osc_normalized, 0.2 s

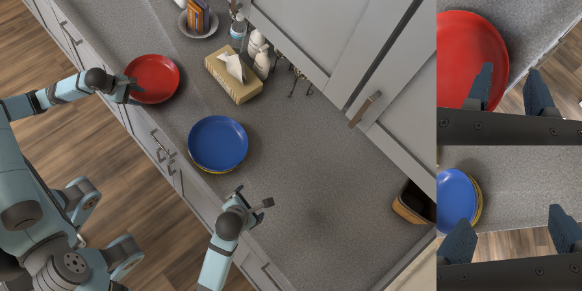R 582 -434 197, 65 19 -74, 0 -97 -25, 94. L 562 141 82, 56 -42 -71, -77 -59 -26, 42. Camera 247 -610 1452, 28 28 -92, 77 -63 4

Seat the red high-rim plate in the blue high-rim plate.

[0.000, 0.000, 0.000, 0.000, 0.000, 0.000, -0.99, 0.012, -0.001, -0.027, 0.000, 0.000, 0.000, 0.17]
